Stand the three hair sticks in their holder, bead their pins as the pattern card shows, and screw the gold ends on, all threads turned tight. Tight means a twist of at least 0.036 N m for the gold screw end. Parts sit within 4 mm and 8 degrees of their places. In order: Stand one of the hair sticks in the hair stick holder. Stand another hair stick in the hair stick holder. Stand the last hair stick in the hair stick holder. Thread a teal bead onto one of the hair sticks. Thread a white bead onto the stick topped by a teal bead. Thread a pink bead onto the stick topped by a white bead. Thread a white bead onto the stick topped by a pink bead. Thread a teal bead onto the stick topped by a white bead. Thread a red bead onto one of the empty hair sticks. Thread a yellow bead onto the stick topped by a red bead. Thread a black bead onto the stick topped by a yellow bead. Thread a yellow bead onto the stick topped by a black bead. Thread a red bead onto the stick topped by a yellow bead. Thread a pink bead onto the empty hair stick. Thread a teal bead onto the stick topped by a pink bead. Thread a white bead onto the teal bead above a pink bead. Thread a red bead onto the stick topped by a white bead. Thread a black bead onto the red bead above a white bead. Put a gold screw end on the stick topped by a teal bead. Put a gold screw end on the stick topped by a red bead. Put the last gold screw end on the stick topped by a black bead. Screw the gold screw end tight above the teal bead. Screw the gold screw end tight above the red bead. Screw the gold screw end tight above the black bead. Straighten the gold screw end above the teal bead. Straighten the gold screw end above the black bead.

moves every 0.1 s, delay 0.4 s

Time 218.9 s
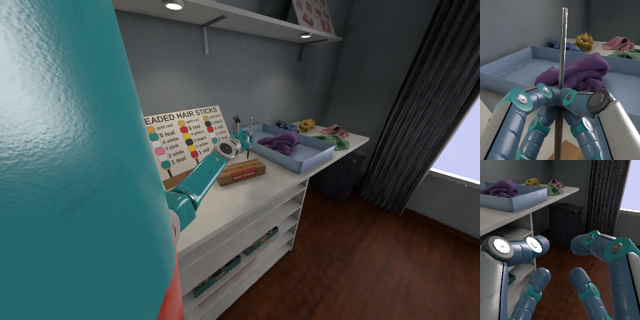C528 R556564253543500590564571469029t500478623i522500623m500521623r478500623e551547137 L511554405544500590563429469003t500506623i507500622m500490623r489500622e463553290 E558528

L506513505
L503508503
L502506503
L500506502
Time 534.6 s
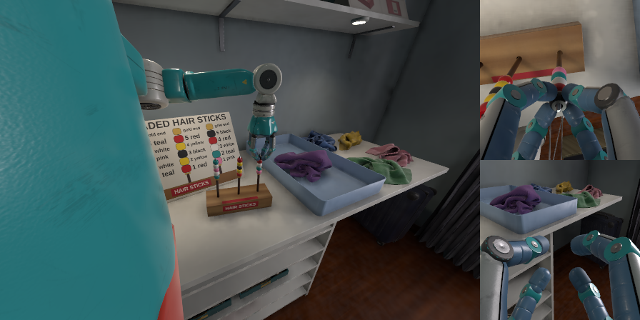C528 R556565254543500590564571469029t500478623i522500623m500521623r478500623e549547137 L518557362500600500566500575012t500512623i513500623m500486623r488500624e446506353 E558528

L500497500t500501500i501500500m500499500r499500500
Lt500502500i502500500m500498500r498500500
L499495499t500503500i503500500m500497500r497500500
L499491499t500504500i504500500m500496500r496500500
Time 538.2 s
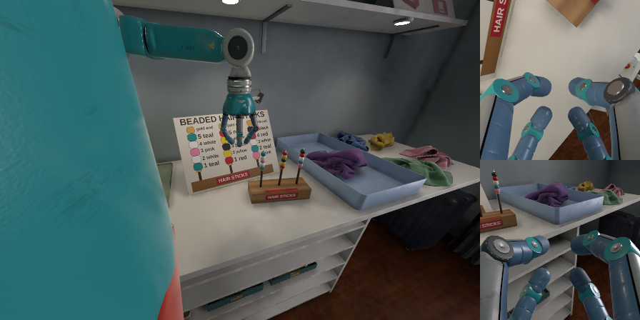C528 R556565254543500590564570469029t500478623i522500623m500521623r478500623e549547137 L501542357500600500600500503025t500519623i519500623m500481623r480500623e430480355 E558528

hold
hold
hold
hold
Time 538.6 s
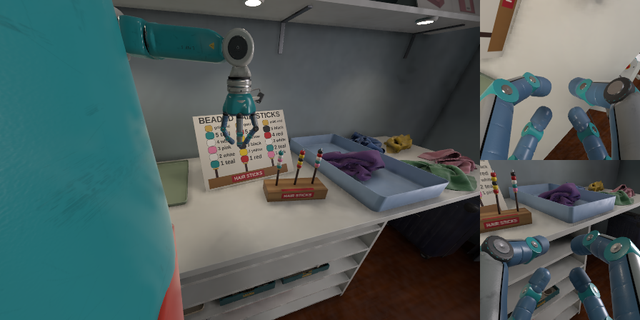C528 R556565254543500590564570469029t500478623i522500623m500521623r478500623e549547137 L501542357500600500600500503025t500519623i519500623m500481623r480500623e429480355 E558528

hold
hold
hold
Le501503500 B500500500
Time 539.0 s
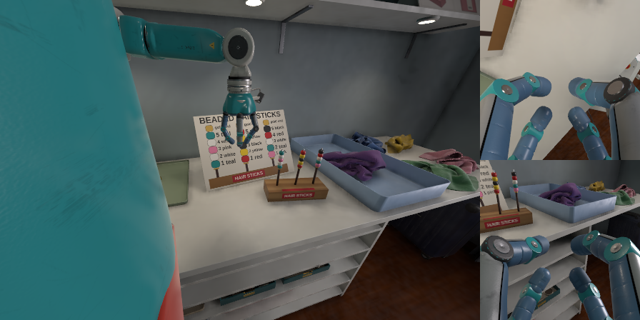C528 R556565254543500590564570469029t500478623i522500623m500521623r478500623e549547137 L501542357500600500600500503025t500519623i519500623m500481623r480500623e430480355 E558528

Le499516498
Le498527496
Le500530495
Le502532494
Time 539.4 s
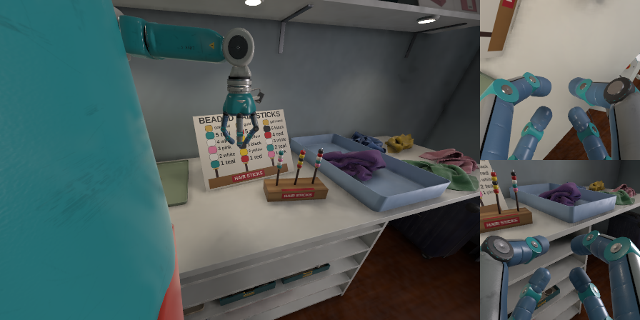C528 R556565254543500590564571469029t500478623i522500623m500521623r478500623e549547137 L501542357500600500600500503025t500519623i519500623m500481623r480500623e429480355 E558528

Le504534493
Le505533492
hold
Le502510497
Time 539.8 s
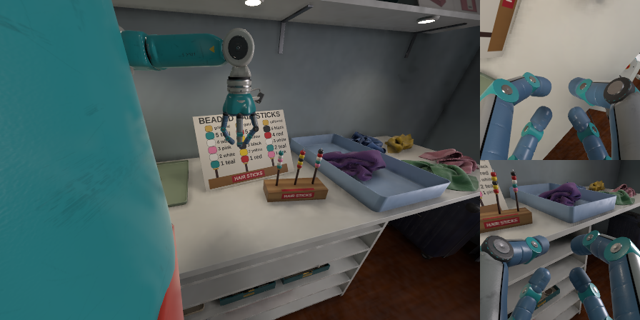C528 R556565254543500590564571469029t500478623i522500623m500521623r478500623e549547137 L501542357500600500600500503025t500519623i519500623m500481623r480500623e429489354 E558528

hold
hold
hold
L489489505500498500500e487479503
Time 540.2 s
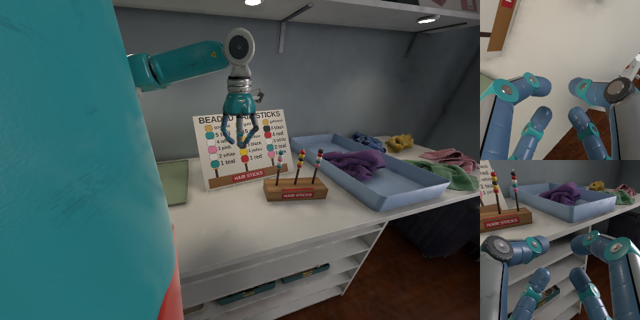C528 R556565254543500590564571469029t500478623i522500623m500521623r478500623e549547137 L501542357500600500600500503025t500519623i519500623m500481623r480500623e430501351 E558528

L477478511500496500500e474455504
L468470516500495500500e467449499
L465469517500495500500e470459493
L463472518500495500500e470472488
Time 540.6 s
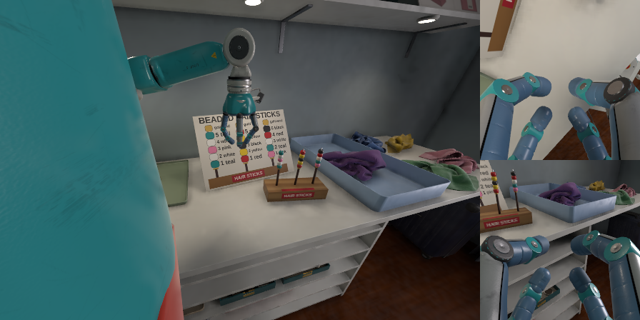C528 R556565254543500590564571469029t500478623i522500623m500521623r478500623e549547137 L501542357500600500600500503025t500519623i519500623m500481623r480500623e431502351 E558528

L461478520500495500500e471486485
L458487522500494500500e473503483
L456496522499494500500e475503483
L456505523500495501500e475502482
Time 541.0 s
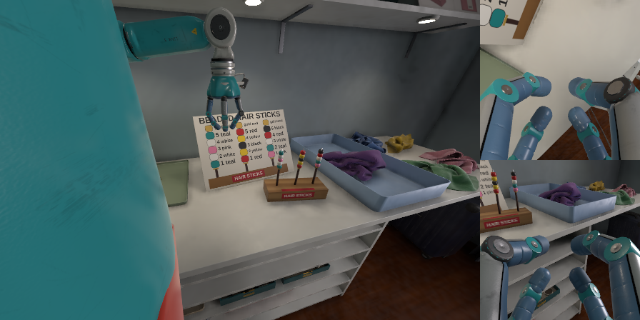C528 R556565254543500590564571469029t500478623i522500623m500521623r478500623e549547137 L489531364500600500600500510025t500519623i519500623m500481623r480500623e418484350 E558528

L457509523500496501500e480505484
L457512523500495500500
L456513523500495500500
L456513523501495501500
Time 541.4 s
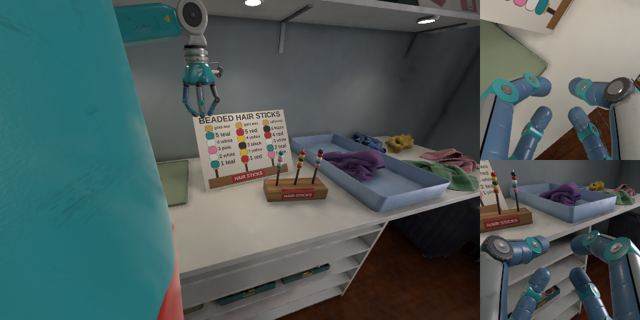C528 R556565254543500590564571469029t500478623i522500623m500521623r478500623e549547137 L471525373501600499598499519025t500519623i519500623m500481623r480500623e406482343 E558528

L456513523501495501500
L457512522500495501500
L457512522500495500500
L457512523500495500500
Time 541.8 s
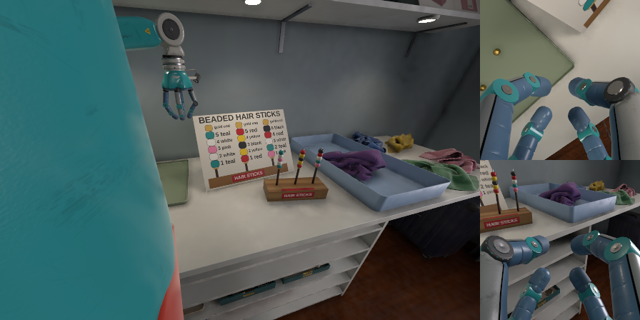C528 R556564254543500590564571469029t500478623i522500623m500521623r478500623e549547137 L453530383501600499597499525025t500519623i519500623m500481623r480500623e398485336 E558528

L458512522500496500500
L461511521501496501500
L467510518501496501500
L480505510
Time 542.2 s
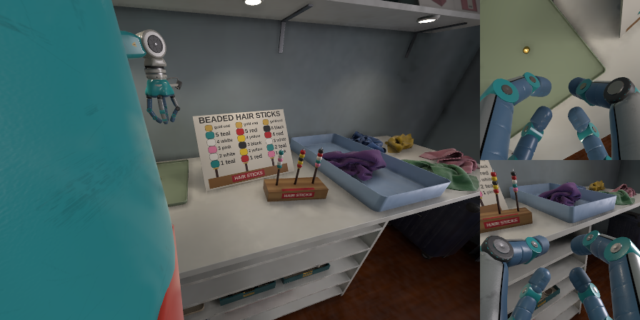C528 R556564254543500590564571469029t500478623i522500623m500521623r478500623e549547137 L434536393500600499595500533025t500519623i519500623m500481623r480500623e395487332 E558528

L493501503
hold
hold
hold
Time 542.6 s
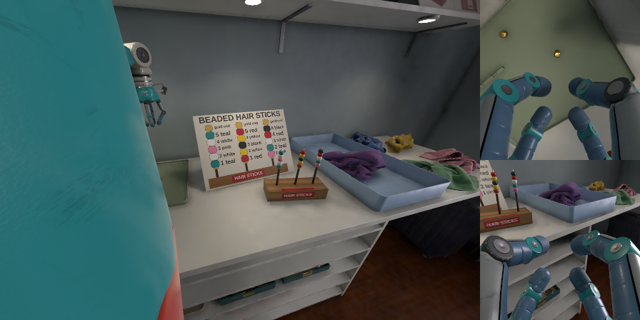C528 R556564254543500590564571469029t500478623i522500623m500521623r478500623e549547137 L417541402500600500592500539025t500519623i519500623m500481623r480500623e396488333 E558528

L499513497500497500500
L499528494500493500500
L498538493500491499500
L498541493500490499500e501524492
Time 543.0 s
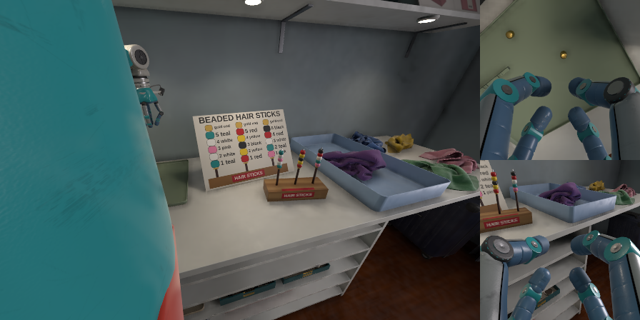C528 R556564254543500590564571469029t500478623i522500623m500521623r478500623e549547137 L415542403500600500592500539025t500519623i519500623m500481623r480500623e396488333 E558528

L498544491500489500500e503526493
L498543491500489500500e504525493
L497544491500490500500
L497543492501490500500
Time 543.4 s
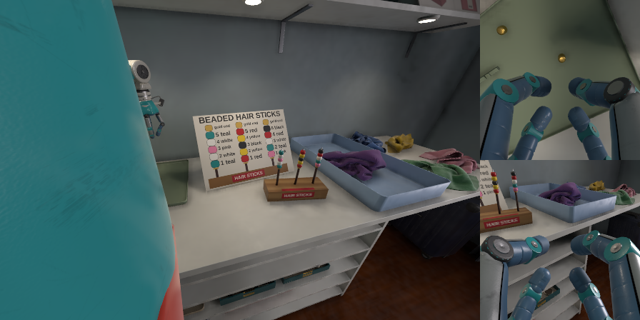C528 R556564254543500590564571469029t500478623i522500623m500521623r478500623e549547137 L415554400500600500588500548025t500519623i519500623m500481623r480500623e396492332 E558528

L498539492501491500500
L499533493500492500500
L499518496
hold
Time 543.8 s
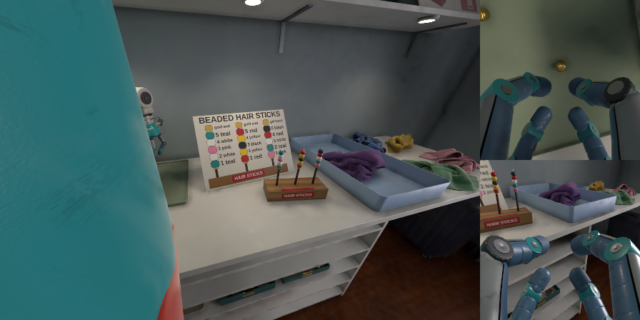C528 R556565254543500590564571469029t500478623i522500623m500521623r478500623e549547137 L414574396500600499579500561025t500519623i519500623m500481623r480500623e397503329 E558528

hold
L500499500
L500501500
L501510499500499500500
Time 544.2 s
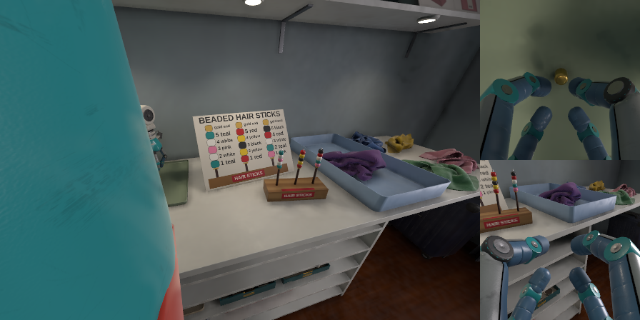C528 R556565254543500590564571469029t500478623i522500623m500521623r478500623e549547137 L413585394500600500573500568025t500519623i519500623m500481623r480500623e400510327 E558528

L501518498
L500521499
L500519499
L500517499
L500514500
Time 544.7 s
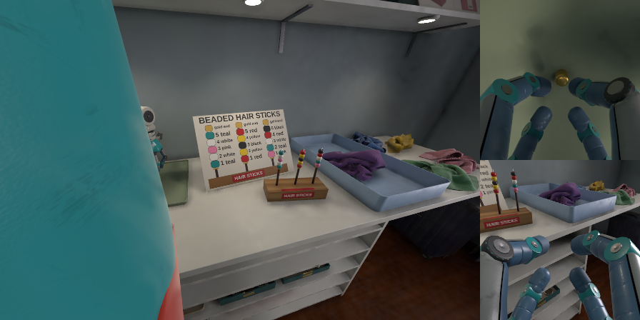C528 R556565254543500590564571469029t500478623i522500623m500521623r478500623e549547137 L413587394500600500573500568025t500519623i519500623m500481623r480500623e400511327 E558528

L500508500
L500502500
hold
hold
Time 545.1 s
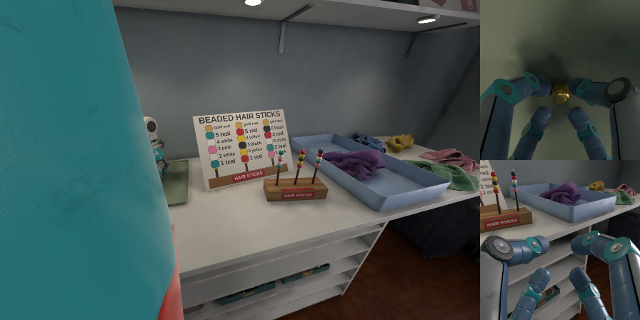C528 R556565254543500590564571469029t500478623i522500623m500521623r478500623e549547137 L414596393500600500573500569025t500519623i519500623m500481623r480500623e404515327 E558528

Lt500496500i496500500m500505500r503500500
Lt500495500i495500500r504500500
Lt500495500i495500500m500506500r504500500
Lt500495500i495500500m500506499r504500500
Lt500495500i495500500m500506500r504500500
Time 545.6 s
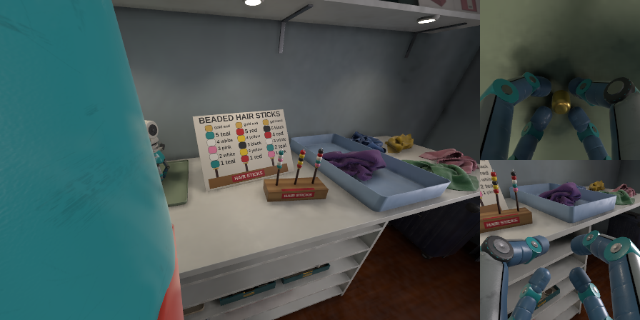C528 R556565254543500590564571469029t500478623i522500623m500521623r478500623e549547137 L413598394500600500573500569025t500519623i519500623m500481623r480500623e405516328 E558528

Lt500497500i495500500m500504500r505500500
Lt500501500i494500500m500501499r499500500
Lt500497499i497500499m500505498r503500499
Lt500493497i493500496m500510495r508500496
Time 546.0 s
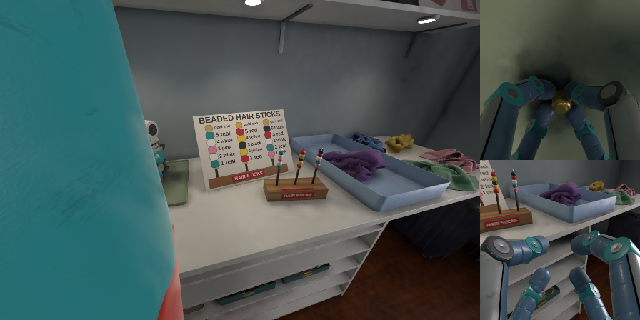C528 R556565254543500590564571469029t500478623i522500623m500521623r478500623e549547137 L413598394500600500573500569014t500514623i514500623m500486624r484500623e405516328 E558528

Lt500489495i489500493m500514493r514500494
L500497500t500492496i491500495m500512495r511500495
L500483500m500511494e493496495
L500467500m500512494
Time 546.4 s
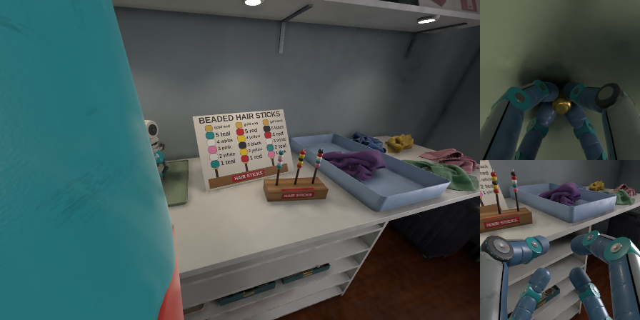C528 R556565254543500590564571469029t500478623i522500623m500521623r478500623e549547137 L413598394500600500573500569013t500513624i511500624m500487624r484500624e405516328 E558528

L500455499t500492496i491500495
L501449499
L506449495i490500495m499513494r512500494
L512450491500500500500t500490495i489500494m499514493r513500493e483479493
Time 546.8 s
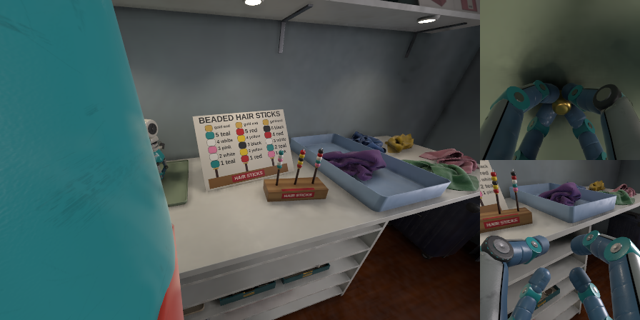C528 R556565254543500590564571469029t500478623i522500623m500521623r478500623e549547137 L413596394500600500573500569010t500512624i510500623m500488624r486500623e404515327 E558528

L520456485i488500493m499515492r514500492
L527461479m499515492
L530465476m499515492r513500493
L532466475m499515492
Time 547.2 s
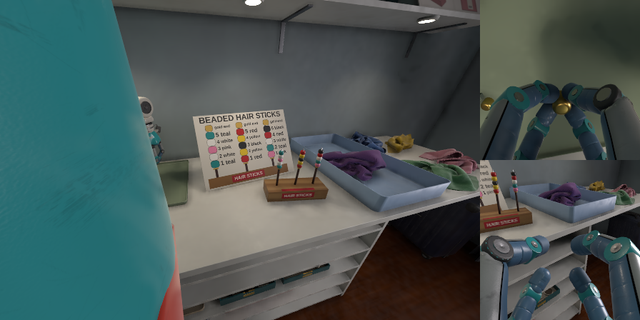C528 R556565254543500590564571469029t500478623i522500623m500521623r478500623e549547137 L414576393500600500573500569010t500512624i510500623m500488624r486500623e395505325 E558528

L534468475
L536470477
L540475481
L545479484
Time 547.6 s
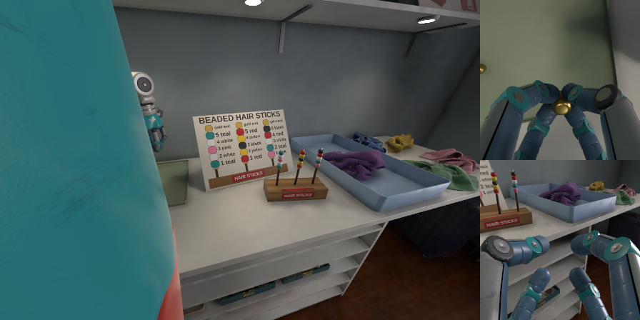C528 R556565254543500590564571469029t500478623i522500623m500521623r478500623e549547137 L425558385500600501573500569010t500512623i510500623m500488624r486500623e390499322 E558528

L548487489e520500524
L550493493
L552496496500499500500
L552498497
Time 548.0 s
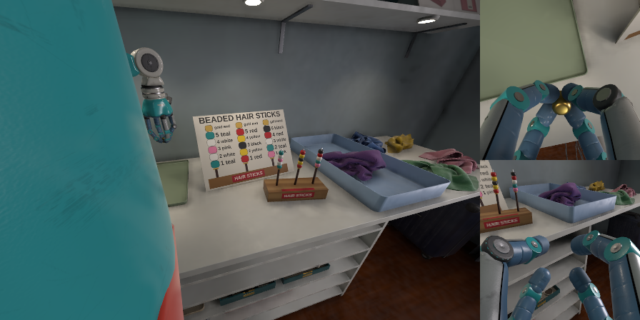C528 R556565254543500590564571469029t500478623i522500623m500521623r478500623e549547137 L441546375500600501573500569010t500512623i510500623m500488624r486500623e390495324 E558528

L552498498t500490494m499515492
L552498498m499515492e539506526
L552498497m499515492e543511523
L552499497m499515492e544514519
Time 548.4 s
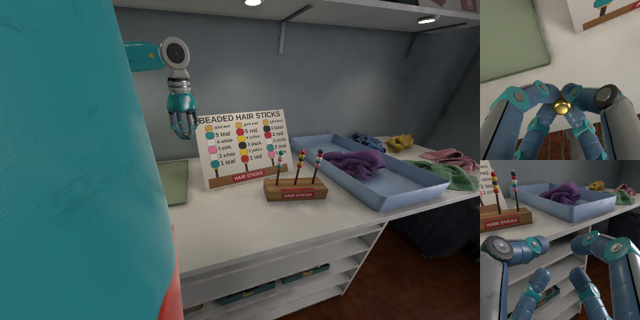C528 R556565254543500590564571469029t500478623i522500623m500521623r478500623e549547137 L462543371499600500572500569010t500512623i510500623m500488624r486500623e400494336 E558528

L553498498m499515492e546508518
L553499497500499499500m498515492e547505516
L552498497m498515492e547506512
L552498497m498515492e547503510
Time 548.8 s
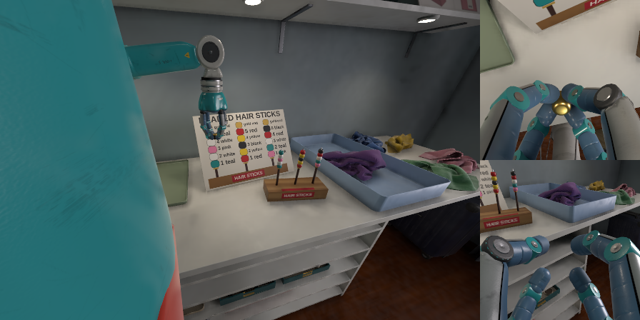C528 R556565254543500590564571469029t500478623i522500623m500521623r478500623e549547137 L485542370499600500572501569010t500511623i510500623m500488624r486500623e417495347 E558528

L552498498m498515492e549502507
L551498497m498515492
L548499497m498515492
L540499498m498515492
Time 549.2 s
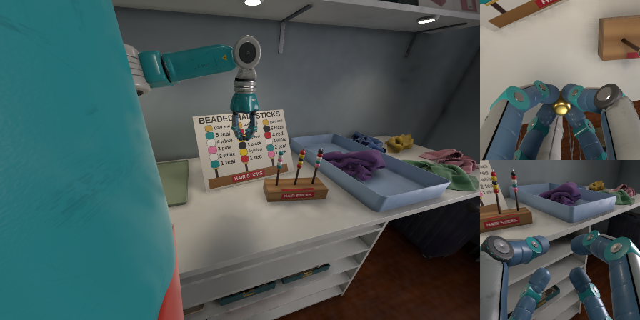C528 R556565254543500590564571469029t500478623i522500623m500521623r478500623e549547137 L508543369499600500572501570010t500511623i510500623m500488624r486500623e438499354 E558528

L524498498i489501494m498515492
Li489501494m498515492
Li489501494m498515492
Li489501494m498515492
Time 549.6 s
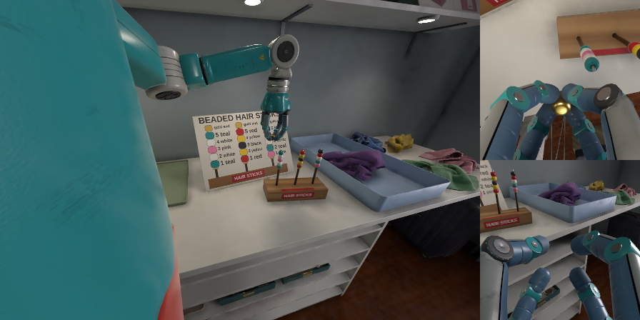C528 R556565254543500590564571469029t500478623i522500623m500521623r478500623e548547137 L529543368499600500572501570010t500511623i510500623m500488624r486500623e459500355 E558528

L500499500i489501494m498515492
Li489501494m498515492
L500504503i489501494m498515492r514501493
L501514509i489501494m498515492r514501493
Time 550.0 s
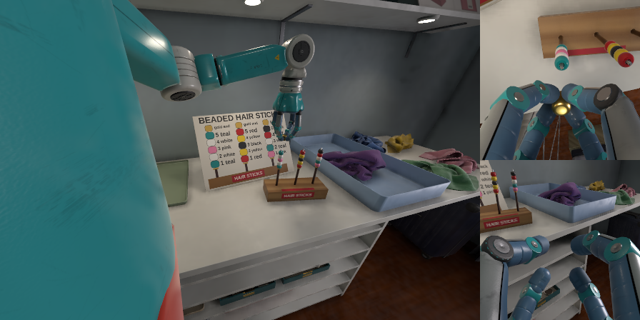C528 R556565254543500590564571469029t500478623i522500623m500521623r478500623e549547137 L536542367500600500572500570010t500511623i510500623m500488624r486500623e466500355 E558528

L501518510i489501494m498515492r514501493
L500514505i489501494m498515492r514501493
L500509501t499491495i489501494m498515492r514501493
L499507500i489501494m498515492r514501493
